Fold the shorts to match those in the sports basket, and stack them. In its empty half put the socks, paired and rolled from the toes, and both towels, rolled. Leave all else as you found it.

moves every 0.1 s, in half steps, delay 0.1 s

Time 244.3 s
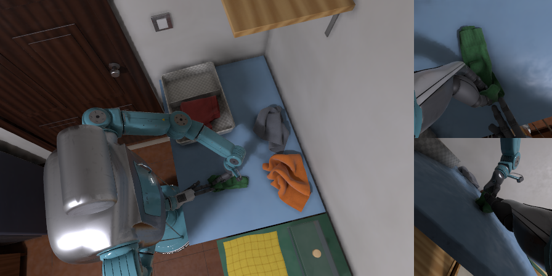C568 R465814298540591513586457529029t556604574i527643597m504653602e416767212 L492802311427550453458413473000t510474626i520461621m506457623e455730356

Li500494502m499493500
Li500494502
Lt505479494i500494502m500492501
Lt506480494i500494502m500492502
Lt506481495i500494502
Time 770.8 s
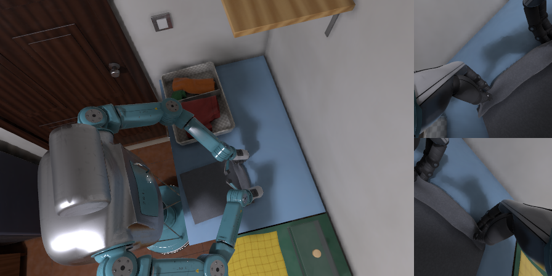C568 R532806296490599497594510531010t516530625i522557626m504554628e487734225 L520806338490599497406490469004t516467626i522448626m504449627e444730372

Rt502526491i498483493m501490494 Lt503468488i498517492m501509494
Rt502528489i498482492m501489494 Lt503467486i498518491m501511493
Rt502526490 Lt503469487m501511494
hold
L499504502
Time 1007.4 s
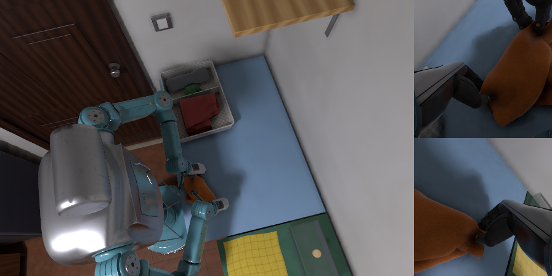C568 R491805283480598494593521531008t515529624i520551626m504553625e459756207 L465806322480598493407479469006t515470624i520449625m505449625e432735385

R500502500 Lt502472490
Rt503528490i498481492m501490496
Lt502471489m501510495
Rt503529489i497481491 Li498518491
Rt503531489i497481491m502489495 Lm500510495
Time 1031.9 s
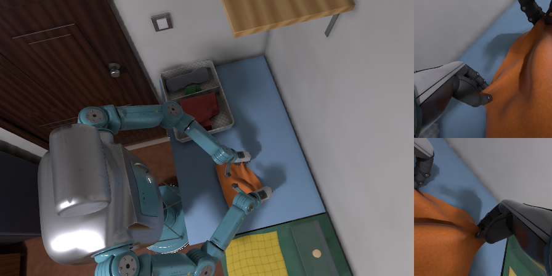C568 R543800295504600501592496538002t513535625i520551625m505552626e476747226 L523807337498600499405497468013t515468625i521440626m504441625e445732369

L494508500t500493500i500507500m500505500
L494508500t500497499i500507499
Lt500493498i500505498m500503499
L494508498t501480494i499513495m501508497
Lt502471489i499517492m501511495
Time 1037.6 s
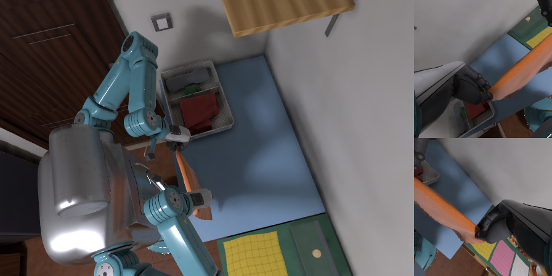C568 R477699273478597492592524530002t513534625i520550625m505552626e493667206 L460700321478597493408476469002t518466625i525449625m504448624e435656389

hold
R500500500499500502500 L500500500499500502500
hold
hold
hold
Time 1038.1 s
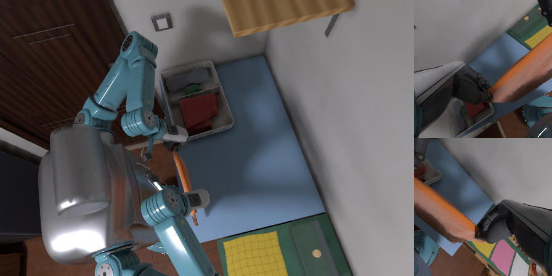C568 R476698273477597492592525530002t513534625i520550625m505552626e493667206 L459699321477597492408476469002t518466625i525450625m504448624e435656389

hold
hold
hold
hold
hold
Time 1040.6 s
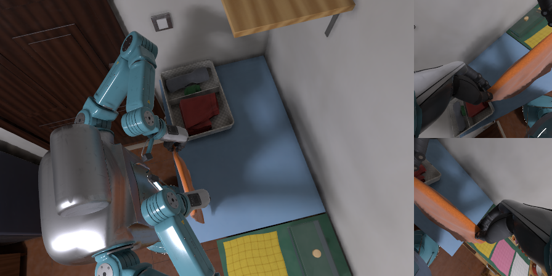C568 R476698273477597492592525530002t513534625i520550625m505552626e493667206 L460699321477597492408476469002t518466625i525450625m504448624e435656389

hold
hold
hold
hold
hold
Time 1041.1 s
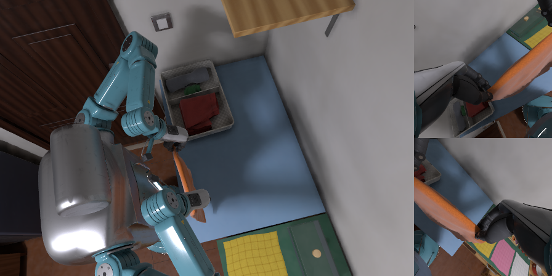C568 R476698273477597492592525530002t513534625i520550625m505552626e493667206 L460699321477597492408476469002t518466625i525450625m504448624e435656389

hold
hold
hold
hold
hold
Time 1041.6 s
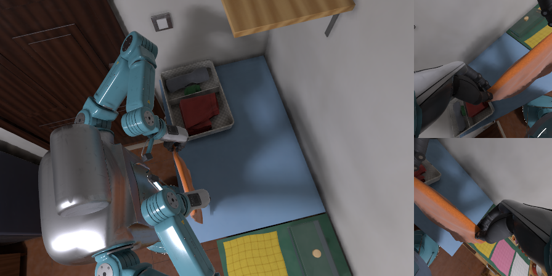C568 R476698273477597492592525530002t513534625i520550625m505552626e493667206 L460699321477597492408476469002t518466625i525450625m504448624e435656389

hold
hold
hold
hold
R499514502e499498491 L499514502
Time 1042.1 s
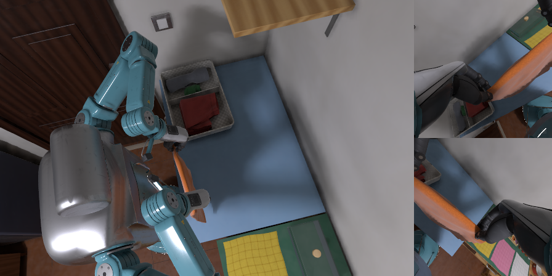C568 R476698273477597492592525530002t513534625i520550625m505552626e493667206 L460699321477597492408476469002t518466625i525450625m504448624e435656389

R499530502e494494486 L499528502
R501548503e491492482 L501544503
R503558503e497504484 L505554504500502500500
R509558505503498497500 L513556506501502498500
R518554508504498493500 L522552509502500494500
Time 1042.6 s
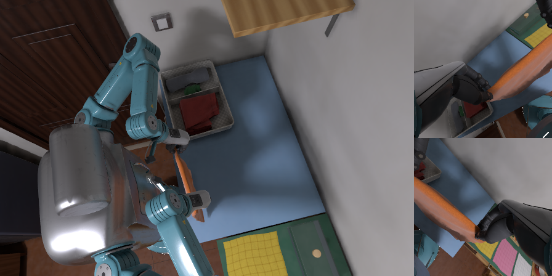C568 R476707274477597492592525530002t513534625i520550625m505552626e492666203 L460708322476597493408475469002t518466625i525450625m504448624e437660390

R534550511503500490500 L534548511503500490500
R546546515503502490500 L544548514504500489500
R550544516505500491500 L550546516503500490500
R550544516504500489500 L550546516503500490500
R548546515503500490500 L548546515503500490500
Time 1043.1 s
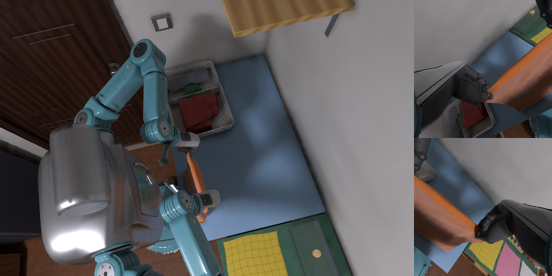C568 R487722278484599495593516532002t513534625i520550625m505552626e495677203 L471722325484599495406483469002t518466625i525449625m504448624e440670392

R546546515502500492500 L544546514501500490500
R544546514502500492500 L543544516501500492500t500470487
R544546514503500490500 L543544516502500492500
R544544514505500491500 L544546514502500492500
R546544515504500493500 L546546515502500492500
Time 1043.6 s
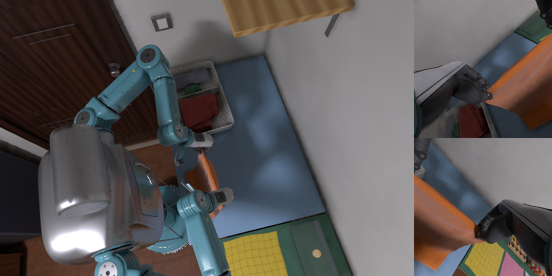C568 R499734282492600497594509532002t513534625i520550625m505552626e496685203 L483734330491600498406491469002t518465625i525449625m504448625e442678393

R546544515502500492500 L546544515502500492500e504520501
R544546514502500492500 L544544514502500492500
R544546514502500492500 L544546514502500492500
R544546512502500492500 L544546514501500492500
R546544515502500492500 L544546514501500492500
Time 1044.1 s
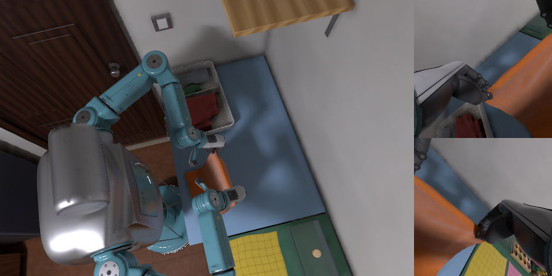C568 R511746286498600499595503532002t513534625i520550625m505552626e497692205 L495746334497600500405497468002t518465625i525449625m504448625e443685392

R546544515504500493500 L544546514502500492500
R544546514504500495500 L544544514502500494500
R544546514502500494500 L544544514502500494500
R546544515502500494500 L546546515502500494500e509522490
R544544514502500494500 L546546515502500494500
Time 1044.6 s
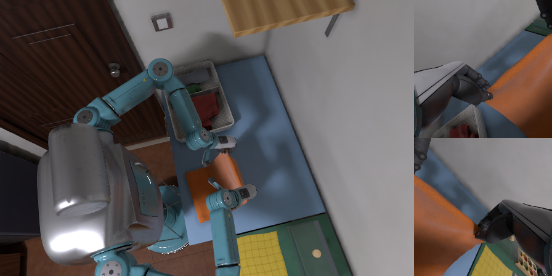C568 R522757289502600501595498532002t513535625i520550625m505552626e497698208 L506757337502600501405502468002t518465625i525449625m504448625e445692391

R544544514502500494500 L546544515502500494500
R544544514502500494500e502520521 L544544514500500494500
R546546515504500495500e502520526 L543544516500500494500
R546546515504500495500 L544544514502500494500
R546544515 L546546515
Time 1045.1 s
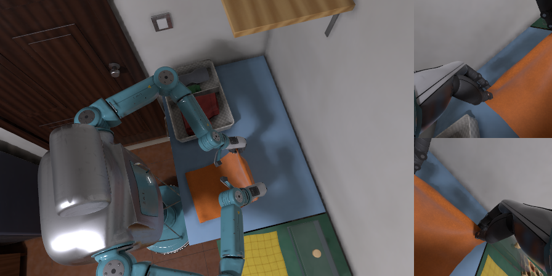C568 R534769293506600502594493532002t513535625i520550625m505552626e498704213 L518769341506600502405506468002t518465625i525449625m504448625e448699387

R546544515501500496500 L546544515501500496500
R546544515502500494500 L545544517
R546544515 L546544515499500496500e512526470
R546542515501500496500 L546544515502500494500e513526466
R546542515501502496500 L546544515502500494500
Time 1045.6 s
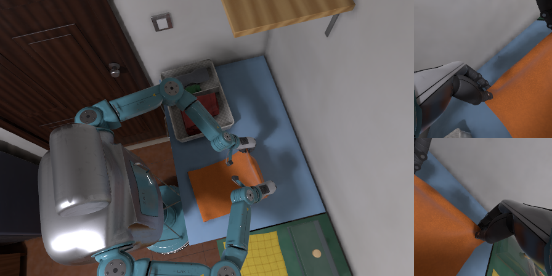C568 R546781297509600503594490532002t513535625i520550625m505552626e498711221 L530781345508600503406509468002t518465625i525449625m504448625e451706380

R546544515501500496500 L546544515
R546542515502500494500 L546540515501500496500
R538534512 L538534512501500496500
R527524509 L527526509
R513512504 L513512504
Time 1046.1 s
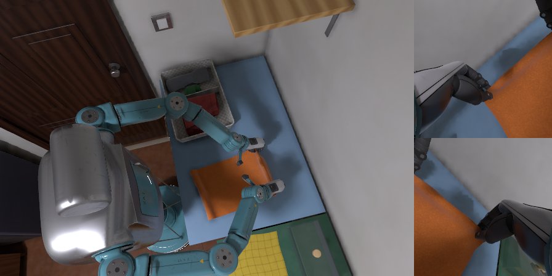C568 R558792301512599504594487532002t513535625i520550625m505553626e496718233 L542792349511599505406512469002t518465625i525449625m504447625e454715369

hold
L502500501501500498500
L500500500
L500500500
hold
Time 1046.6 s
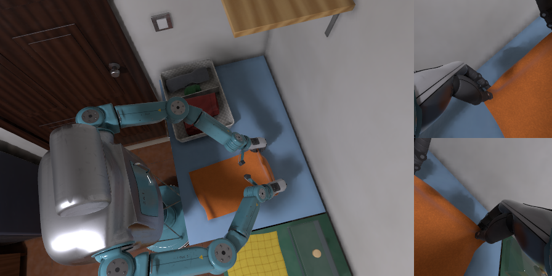C568 R559793302512599504594487532002t513535625i520550625m505553626e495719235 L543793350512599505406513469002t518465625i525449625m504447625e454716366

hold
hold
hold
hold
R500504500502500494500 L500504500502500494500
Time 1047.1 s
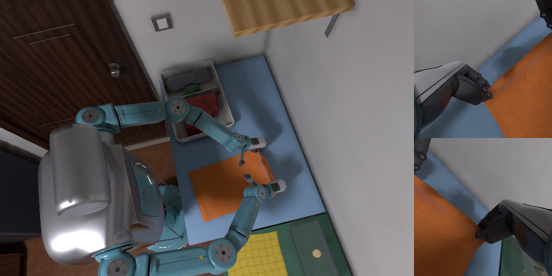C568 R559793302512599504594487532002t513535625i520550625m505553626e495719235 L543793350512599505406513469002t518465625i525449625m504447625e454716366

R500508500506500489500e498508493 L498508499504500489500
R496514499507500483500 L496514501505500483500
R497518497507500479500 L496516501507500479500
R495520496507500477500 L494518498507500477500
R495516496508502475500 L494516498506500475500
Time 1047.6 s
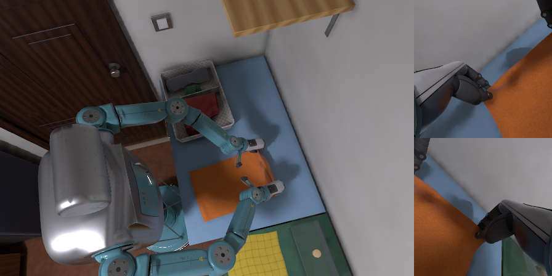C568 R559796302523597508592475531002t513535625i520551625m505553627e494722233 L543796350523597508408524469002t518465625i525449625m504447625e452720368

R494514498508502475500 L494514498506500475500e488526498
R494514498508500475500 L494514500508500475500
R495512496508500475500 L494512498508500475500
R491512495508500475500 L492510498508500475500
R489510496508500475500 L489508496508500475500
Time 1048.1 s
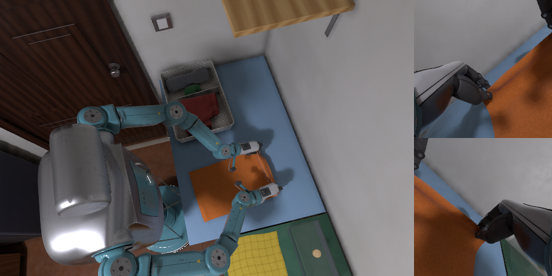C568 R559799301545588515583452527002t513535625i520551625m505553627e488733230 L542799350546588515417548472002t518464625i525448626m504447625e448729367

R485508495507500477500 L485510495508500475500
R483508495508500475500e483522501 L483510495508500475500
R483510495508500475500 L481510494507500477500
R481512494507500477500 L481510494507500477500
R479510493507500477500 L479512493507500477500
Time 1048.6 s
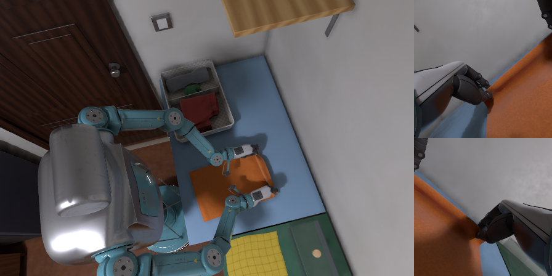C568 R556801300561576521572435524002t513536625i520551625m505554627e484739230 L539801349562576520428565476002t518464625i525448626m504446626e445735364

R477512493507500477500 L477512495509500478500
R477514493507500479500 L477512493507500479500m501510495
R481512494505500485500 L481512494505500483500
R485508495504500489500 L485508495504500489500
R490504497 L490504497502500494500
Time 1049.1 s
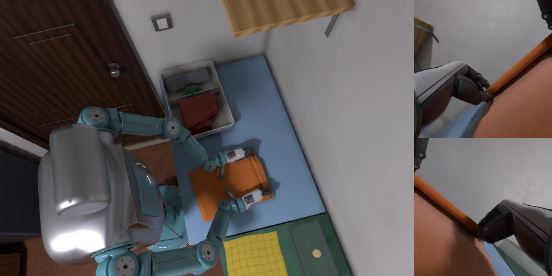C568 R550803299574562525559422520002t513536624i520551626m505554627e478745233 L534803347575562524441578480002t518464625i525448626m504446626e441742357

R496502499 Lt500472488
hold
hold
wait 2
R494500498 L494502498
R491502495499500497500 L490502499502498501500
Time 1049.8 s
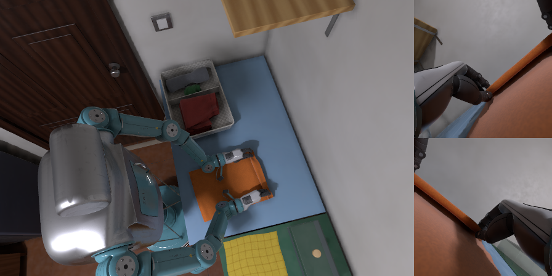C568 R549804298576560526557420519002t513536624i520551626m505554627e477746233 L533804346576560525443580481002t518464625i525448626m504446626e440743356

R493502496 L492502499
hold
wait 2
R500498500t505527489i500483492m499488493 L500498500t500474489i494515493m500509495
R500496500t504516494i500493496m499496496 L500496500t499485494i495507496m500502497
R500496500t503500498i502507499m499507498 L499496502t498500499i498494499m500493499
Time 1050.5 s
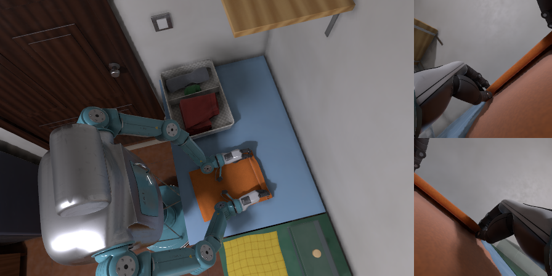C568 R548804298576560525556420519002t512536624i518552626m504554627e477746232 L532804346576560526443580481002t517463624i522447626m504446626e439743357

R501496498t504492500i503516501m501512499 L499496502t499508500i500488500m501489500
R501496498t503491501i502512500m501511499 L500496500t498510500i500489499m501490500
R500496500t502491501i501509500 L501496498t498510500i499491500m500493500
R496496499t500497500i500501499m500502500 L497496497t499504500i500497500m500498500
R490496497 L490496497i500500501e505492512
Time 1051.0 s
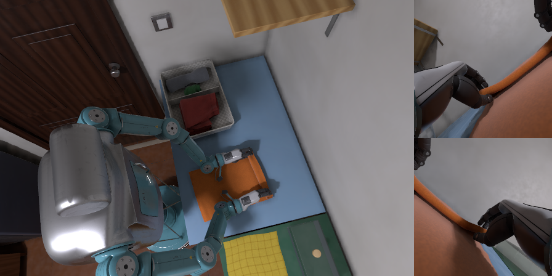C568 R548803298576560525556420519024t516528624i522567625m504566625e477746231 L532803346576560526443580481024t515473624i521434625m504434625e440743358

R489498496m500499500 L489498496t500499500m500501500
R488498498m500499500 L489498496i500501500
R489498496 L489498496499500502500
R489498496t500502500 L490498497
Rt500506499i500497499m500498499 L494498498
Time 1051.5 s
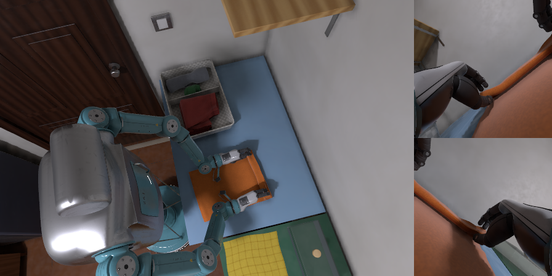C568 R545802297576560525556420519023t515528624i521566625m504565625e477746228 L529802345575561526443580481023t515472624i521435625m504434625e440742362

Rt501509498i500495499m500497499
Rt500499500i500500501m500501500
Ri500502501m500501501
Rm500502501
R498500499499500502500t500494501i500504500m500503500 L498500499t500503500i500496500m500497500
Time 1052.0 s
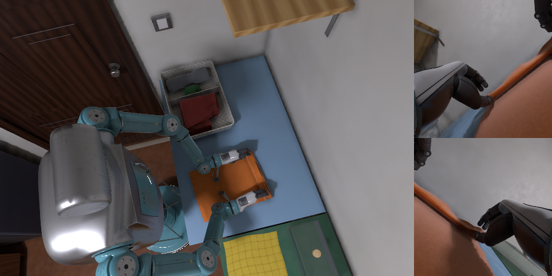C568 R545802297576560525556420519018t516531623i521564625m504565625e477746228 L528802345575561526442580481023t515472624i521434625m504434625e440742362

R490494499498500506500t500490501i500509500m500509500 L490494497499500504500t500509500i500491500m500491500
R482486496498500514500 L485486493494500511500
R482478496495500522500e521474461 L485478493492500518500
R485472500491500527500t500497500 L488474492492500525500
R493470502490500530500 L496472494490500530500
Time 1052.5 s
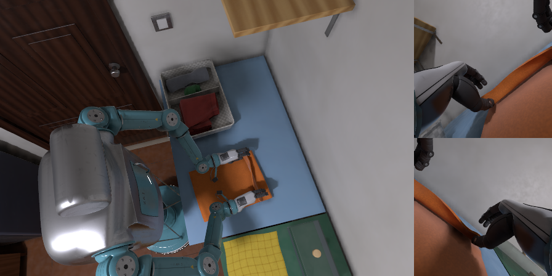C568 R541799296569569523565427521038t515520625i521574625m504574625e481741220 L525799344569568523435573478040t515481624i521426625m504426625e440736370

R501472504490500532500 L503472497490500532500
R506474506490500532500 L509476499489502534500e517454531
R508478507489500534500 L511480499489502534500e518454523
R511486506489500534500 L513484500490500532500e517458514
R510492507489498534500 L513490500490500532500e517464507
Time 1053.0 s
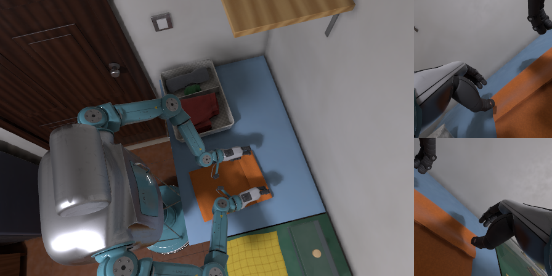C568 R541793297545588515583452527040t515519625i521574625m504574625e488732217 L526794343546588515417548472041t515481624i521426625m504425625e444725378

R512496508489500534500 L515496500489500534500e518468502
R516496509490500532500 L516498501489500534500e520468496
R518498510490500532500 L520498502489500534500
R520500509489500534500 L522498503489500534500
R520500509489500534500 L524498504487500534500
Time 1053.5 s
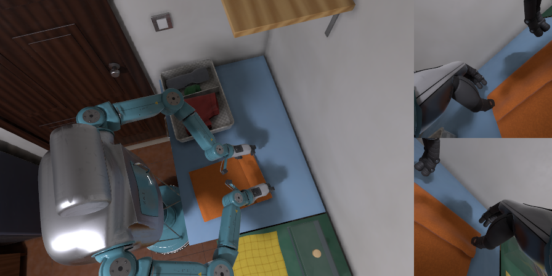C568 R544793299517598506593482531040t515519625i521574625m504574625e493723223 L529793343517598506407518469041t515481624i521426625m504425625e449717376

R522498509490500532500 L524498504488500532500
R520498509491500527500 L522500505491500527500
R514498509494500519500e507480538 L516500501494500519500
R507500504496500511500
hold
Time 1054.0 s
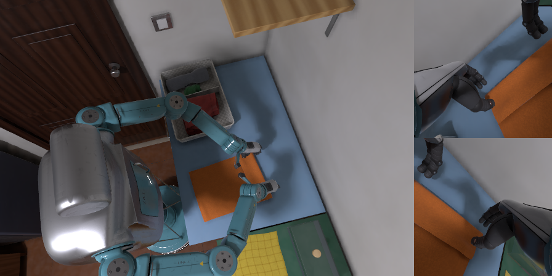C568 R547793301495600498595506532040t515519625i521574625m504574625e495719232 L533793343495600498405495468041t515481624i521426625m504425625e453715370

L500500500500500500500
hold
L500500500
R502502501 L499504502
R506508502 L503508503499500502500
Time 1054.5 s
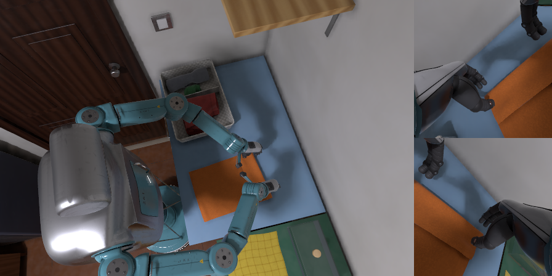C568 R548793301493600498595508532040t515519625i521574625m504574625e495718233 L533793343494600498405494468041t515481624i521426625m504425625e453715369

R511516504499500502500 L506516502499500504500
R514524502 L508524501498500506500
R511530504499500502500 L506530502
R508532502499500502500 L504532501499500502500
R503532503 L500532500499500502500
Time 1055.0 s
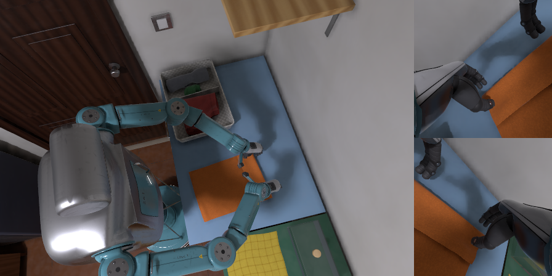C568 R550798301491600497594509532040t515519625i521574625m504574625e494720238 L535798344491600497406490468041t515481624i521426625m504425625e454718364

R500534500 L500534500
R501530498 L500530500
R500522500 L500524500
R500516500 L500516500
hold
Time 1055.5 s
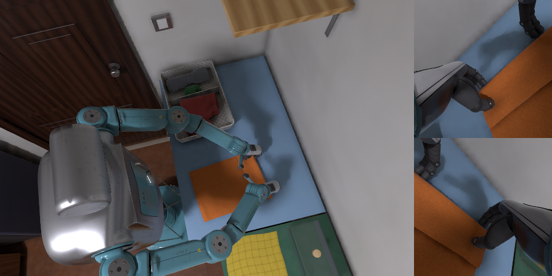C568 R551806301491600497594510532040t515519625i521574625m504574625e491725243 L535806344490599496406489468041t515481624i521426625m504425625e454723357

hold
hold
R500500500
L500502500
R500502500 L500504500
hold
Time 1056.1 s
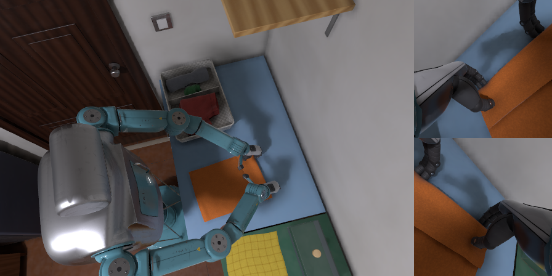C568 R551806301491600497594510532040t515519625i521574625m504574625e491725243 L535807344490599496406489469041t515481624i521426625m504425625e454724357

R500502500 L500504500
hold
hold
Rt500504500i500497500m500497500 Lt500497500i500503500m500502500
R498500499t500506500i500495500m500495500 L496504499t500495500i500505500m500505500
R496500499t500506500i500495500m500495500
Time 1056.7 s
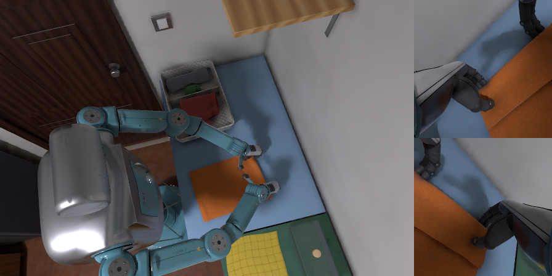C568 R551807301491600497594510532039t515520625i521574625m504574625e491725243 L535807344490599496406490468040t515481624i521426625m504426625e454724356

R496500499t500506500i500495500m500495500 L494504500t501496500i500505500m500505500
R496502499t500505500i500495500m500495500 L494504500t500496500i500505500m500505500
R496502499t500505500i500495500m500495500 L494504498i500505500
R496502499t500505500i500495500m500495500 L494504498t500496500i500505500m500505500
R496502499t500505500i500495500m500495500 L494504500t500496500i500506500m500505500
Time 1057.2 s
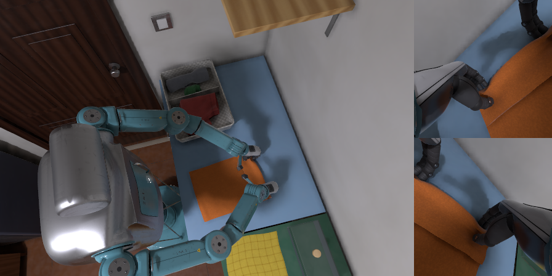C568 R549807301491600497594510532022t515528625i521565626m504565626e491725241 L534807343490599496406490468027t515476624i521434626m504433625e453724358

R496504499t500506500i500494500m500495500 L494504500t501496500i500506500m500505500
R496504499t500506500i500494500m500494500 Lt501496500i500506500m500505500
R495502496t500507500i500494500m500494500 L494504500t500496500i500506500m500505500
R495502496t500508499i500493499m500494499 L494504498t500496500i500507499m500505500
R496504499t500508499i500492499m500493499 L494504498t500496500i500507499m500505500
